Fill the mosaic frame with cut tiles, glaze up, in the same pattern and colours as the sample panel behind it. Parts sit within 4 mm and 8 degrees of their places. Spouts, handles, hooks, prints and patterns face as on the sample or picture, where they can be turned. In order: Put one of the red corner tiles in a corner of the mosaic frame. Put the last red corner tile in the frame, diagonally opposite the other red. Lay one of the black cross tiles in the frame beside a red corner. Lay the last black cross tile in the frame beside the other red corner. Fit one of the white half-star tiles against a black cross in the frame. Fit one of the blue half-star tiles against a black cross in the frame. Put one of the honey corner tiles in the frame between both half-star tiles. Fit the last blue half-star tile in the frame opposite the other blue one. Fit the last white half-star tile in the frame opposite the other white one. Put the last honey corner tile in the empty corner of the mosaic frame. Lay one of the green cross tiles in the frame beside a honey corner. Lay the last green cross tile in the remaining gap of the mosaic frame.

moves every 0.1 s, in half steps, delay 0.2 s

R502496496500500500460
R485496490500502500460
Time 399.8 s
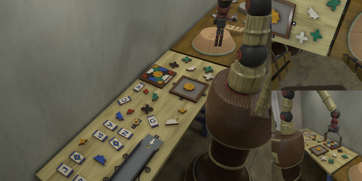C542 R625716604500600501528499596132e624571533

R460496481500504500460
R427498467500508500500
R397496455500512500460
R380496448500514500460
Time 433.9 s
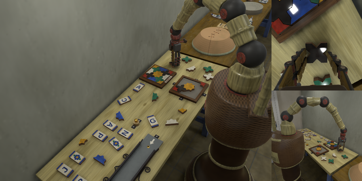C542 R555770629500600500466500594058e583623566

R544444406500508500500
R552468387498508499500
R553484381498508499500
R553496381498508499500
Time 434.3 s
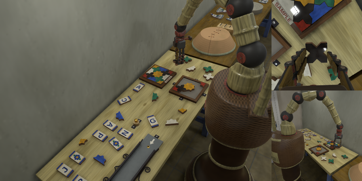C542 R562757614500600501471499596058e587607557

R555498382498508499500
R555496382496508498500
R555498382498508499500
R553504381498508499500
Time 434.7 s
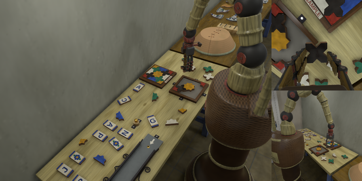C542 R573757589500600501477499597058e592596546

R551514386498508499500
R540528410498506499500
R530538437498506499500
R516532466
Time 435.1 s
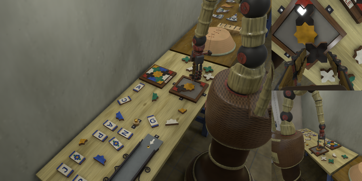C542 R584759565500600501483499598058e596590538

R508520486
R502506496
hold
R502496496
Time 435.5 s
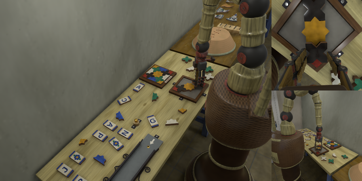C542 R587766559501600500485500599058e595595540

hold
hold
R504500497
R505502496
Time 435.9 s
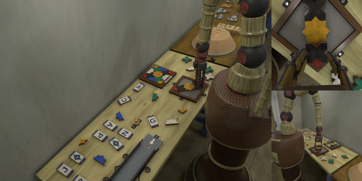C542 R587766559501600500485500599058e595595540

R505506496
R504510497
R501514498
R501514498
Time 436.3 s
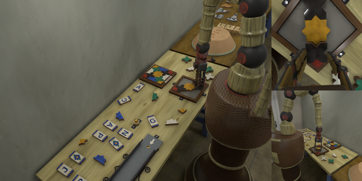C542 R587768559501600500485500599058e595596541

R498510499
R499506497
R500504496
R502502496
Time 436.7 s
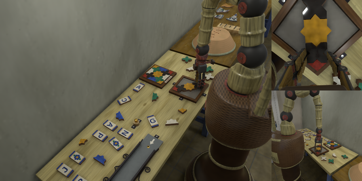C542 R587771559501600500485500599058e594599543

hold
hold
hold
R501498498500500500510
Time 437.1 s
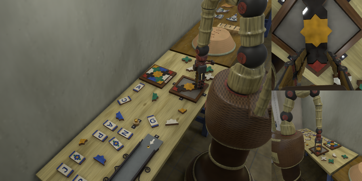C542 R587772559501600500485500599058e594600543

R501498498500500500508
hold
hold
hold
hold
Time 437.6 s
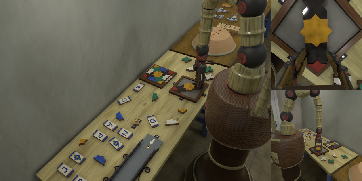C542 R587772559501600500485500599061e593600544

R501488498
R501476498
R496458491501502503500
R486442476e502450455
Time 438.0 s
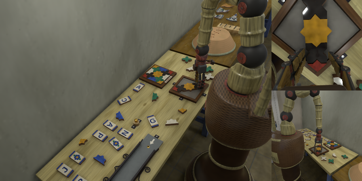C542 R587771559501600500485500599066e594600543

R468436455500502500481e487448436
R448446428500504500500
R434464412500504500500
R429482404498504499500
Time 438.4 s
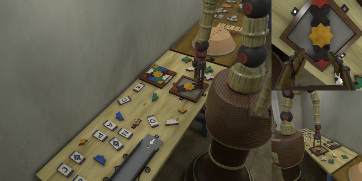C542 R582760552500600500486500599066e594590534

R427494403
R428498402499504502500
R428498402499504502500
R429498400499504502500
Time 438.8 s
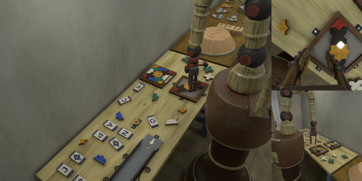C542 R566757532501600501489499599047e582586519

R429498400
R428498402497504501500
R428500402497504501500e456510426
R428500402497504501500e461512426
